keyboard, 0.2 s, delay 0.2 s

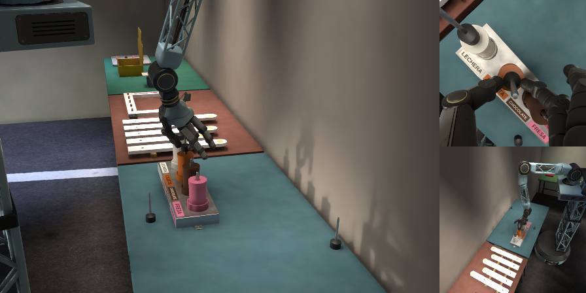R -119 625 1578, 20 94 28, 85 -3 -53, 28, tips 0 -28 175, 30 95 176, 0 23 177, -30 99 175. Camera 1576, 0 37 93, 100 -1 0

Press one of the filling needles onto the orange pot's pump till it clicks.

> a7 r10 s20 e4 z31 thumb 0 -8 1 index 0 13 -8 middle 0 9 0 ring 0 9 -6
